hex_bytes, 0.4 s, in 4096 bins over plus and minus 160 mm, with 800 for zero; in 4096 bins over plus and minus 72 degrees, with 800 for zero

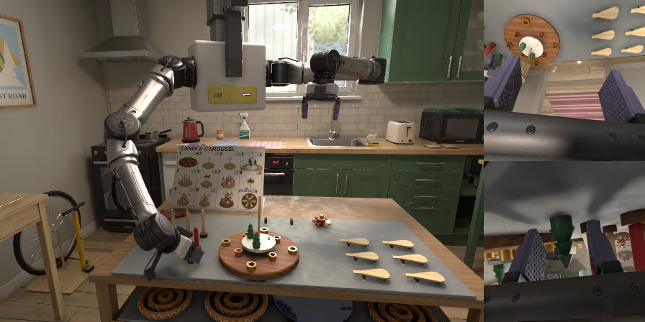R -158 463 754, 43 71 57, -80 0 60, 48. L 260 73 947, -7 99 -8, 90 3 -43, 90. Base. Camera 1360, 0 23 97, 100 1 0

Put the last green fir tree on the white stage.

81680581E800800800D618008008008008008000AE800800800
